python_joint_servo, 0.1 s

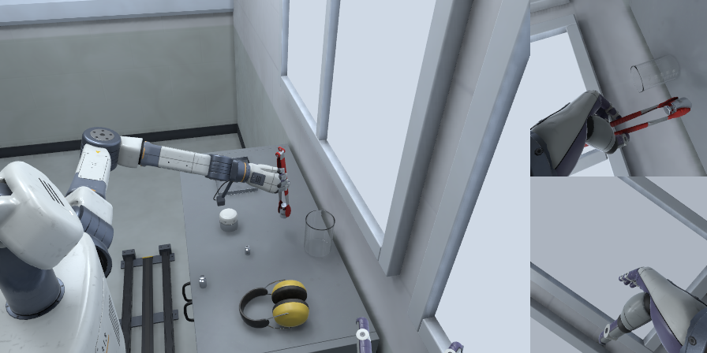R joints 35 31 0 135 28 -59 110, 543 -202 1442, 59 79 17, 78 -61 12, 96, tips 15 -12 123, 21 106 124, 4 106 125, -13 107 122, -28 104 102. L joints -56 89 38 96 33 -3 -19, 586 573 1121, 73 54 -42, -60 80 0, 13, tips 15 -25 124, 15 -61 125, 7 -45 63, -10 -42 56, -22 -42 51. Torso joints 825. Base. Camera 290 -492 1953, 18 79 -59, 98 -22 0
right.servo_j([0.603, 0.537, -0.004, 2.348, 0.492, -1.026, 1.914])
right.gripper.move(0.096)
right.move_thumb(0.015, -0.012, 0.123)
right.move_index(0.021, 0.106, 0.124)
right.move_middle(0.004, 0.106, 0.125)
right.move_ring(-0.013, 0.107, 0.122)
right.move_little(-0.028, 0.104, 0.102)
left.servo_j([-0.979, 1.545, 0.669, 1.683, 0.568, -0.058, -0.338])
left.gripper.move(0.013)
left.move_thumb(0.015, -0.025, 0.124)
left.move_index(0.015, -0.061, 0.125)
left.move_middle(0.007, -0.045, 0.063)
left.move_ring(-0.010, -0.042, 0.056)
left.move_little(-0.022, -0.042, 0.051)
torso.move(0.825)
base.move(0.000, 0.000, 0.000)

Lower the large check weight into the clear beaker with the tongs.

right.servo_j([0.608, 0.540, -0.003, 2.348, 0.496, -1.031, 1.916])
left.servo_j([-1.140, 1.540, 0.869, 1.696, 0.979, -0.081, -0.750])
left.gripper.move(0.000)
left.move_thumb(0.016, -0.046, 0.118)
left.move_index(0.019, -0.041, 0.117)
left.move_middle(0.007, -0.044, 0.063)
left.move_ring(-0.011, -0.042, 0.056)
left.move_little(-0.021, -0.041, 0.051)
torso.move(0.823)
